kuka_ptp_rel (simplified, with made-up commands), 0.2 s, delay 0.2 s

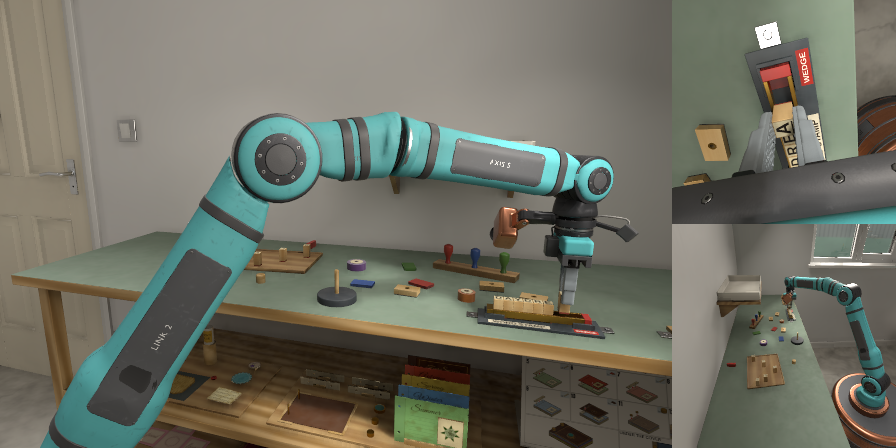R joints 61 29 71 0 80 -146, 482 -771 863, 0 0 -100, -100 10 0, 19. Base. Camera -366 -519 1163, 95 22 -20, 23 -97 -1

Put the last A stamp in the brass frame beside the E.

PTP_REL {A1 0.00, A2 0.04, A3 0.57, A4 0.00, A5 -0.60, A6 0.00}
GRIP(0.0)
